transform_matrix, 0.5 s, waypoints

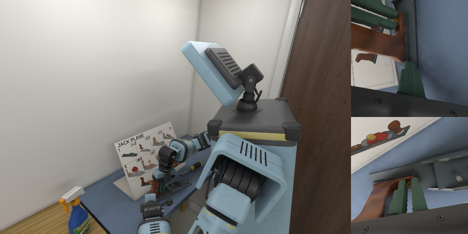R 362 -33 38, 7 12 -99, -55 -82 -14, 9. L 381 59 20, 45 -69 -57, -31 48 -82, 0. Base. Camera 20 701 760, 34 -87 -36, -92 -38 6
right matrix: 0.831 -0.552 0.072 0.362 -0.556 -0.823 0.118 -0.033 -0.006 -0.138 -0.990 0.038; gripper: 0.009
left matrix: -0.838 -0.314 0.445 0.381 -0.545 0.481 -0.686 0.059 0.001 -0.818 -0.575 0.020; gripper: 0.000
base: 0.000 0.000 0.000

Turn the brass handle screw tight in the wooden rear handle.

right matrix: 0.032 -0.997 0.071 0.361 -0.993 -0.023 0.119 -0.032 -0.117 -0.074 -0.990 0.038
left matrix: -0.838 -0.323 0.440 0.380 -0.546 0.477 -0.689 0.059 0.013 -0.817 -0.576 0.017
